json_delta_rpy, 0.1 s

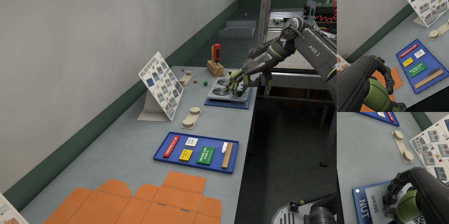R 496 -283 74, -2 0 -100, 71 70 -1, 32, tips 15 23 124, 24 70 125, 7 70 125, -10 41 66, -22 39 59. L 403 266 328, -1 -1 -100, -100 1 1, 61, tips 14 -6 125, 19 -31 88, 4 -132 119, -9 -33 68, -19 -34 62. Base. Camera 373 1095 690, 33 -82 -47, -94 -34 -7

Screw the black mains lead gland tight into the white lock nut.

{"right": {"rotation": {"roll": 0.1, "pitch": -0.1, "yaw": 8.4}}}
